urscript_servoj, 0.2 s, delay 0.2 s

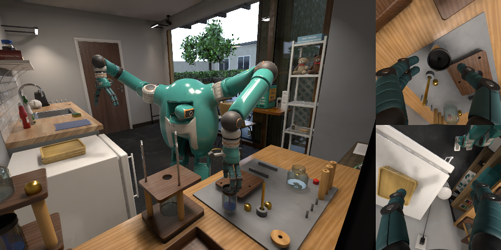R joints 75 127 -43 123 126 -99 -65, 249 -421 1158, 0 -1 -100, 0 100 -1, 126, tips 0 -75 146, 12 74 147, -12 74 147. L joints 112 70 -123 93 -67 57 -122, 491 334 910, 1 0 -100, -90 -44 -1, 76, tips 0 47 145, 12 -46 147, -12 -46 147. Torso joints 478. Base. Camera 1105 394 1315, -90 -32 -28, -32 95 -5
servoj([1.3071, 2.2083, -0.7516, 2.1388, 2.1941, -1.7255, -1.1266]) # right
rq_move(0) # right
set_thumb([0.000, -0.075, 0.146]) # right
set_index([0.012, 0.074, 0.147]) # right
set_middle([-0.012, 0.074, 0.147]) # right
servoj([1.9560, 1.2194, -2.1532, 1.6217, -1.1722, 0.9880, -2.1337]) # left
rq_move(102) # left
set_thumb([0.000, 0.047, 0.145]) # left
set_index([0.012, -0.046, 0.147]) # left
set_middle([-0.012, -0.046, 0.147]) # left
set_torso([0.478])
set_base([0.000, 0.000, 0.0000])

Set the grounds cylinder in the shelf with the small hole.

servoj([1.3067, 2.2087, -0.7534, 2.1390, 2.1937, -1.7243, -1.1277]) # right
servoj([1.8522, 1.1692, -2.1536, 1.5959, -1.2146, 0.8957, -2.1112]) # left
rq_move(100) # left
set_base([0.000, 0.000, -0.0001])
